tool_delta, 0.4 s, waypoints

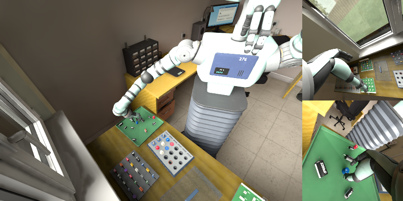R -151 841 639, 0 100 0, 98 0 21, 18, tips 13 18 105, 13 61 105, 5 36 62. L 217 135 328, 0 100 0, 30 0 95, 81, tips 13 10 103, 18 -89 104, 3 -90 105. Base. Camera 875, -3 70 71, 100 5 0

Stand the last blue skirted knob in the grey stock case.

R500500514500500499490t500508500i500494500m500500500 L500500500500500500500 B500499500
